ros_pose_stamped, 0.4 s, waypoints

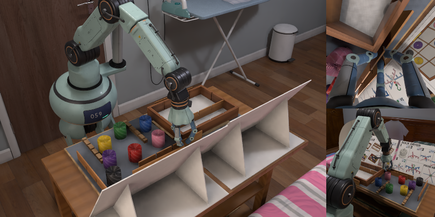R 554 106 53, 15 0 -99, 99 1 15, 18, tips 0 -17 146, 14 8 147, -15 8 147. Base. Camera 1299 -524 869, -67 48 -56, 59 80 -1
pose: {position: {x: 0.5541, y: 0.1063, z: 0.0532}, orientation: {x: 0.702, y: 0.708, z: 0.052, w: 0.054}}
gripper: {position: 0.0180}
thumb: {thumb_x: 0.0000, thumb_y: -0.0174, thumb_z: 0.1463}
index: {index_x: 0.0145, index_y: 0.0084, index_z: 0.1466}
middle: {middle_x: -0.0148, middle_y: 0.0082, middle_z: 0.1468}
base: {forward: 0.0000, left: 0.0000, turn_left: 0.000}

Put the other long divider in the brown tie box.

pose: {position: {x: 0.5550, y: 0.1061, z: 0.0482}, orientation: {x: 0.702, y: 0.708, z: 0.053, w: 0.055}}
thumb: {thumb_x: 0.0000, thumb_y: -0.0180, thumb_z: 0.1463}
index: {index_x: 0.0148, index_y: 0.0085, index_z: 0.1468}
middle: {middle_x: -0.0150, middle_y: 0.0082, middle_z: 0.1468}
base: {forward: -0.0007, left: 0.0000, turn_left: 0.000}
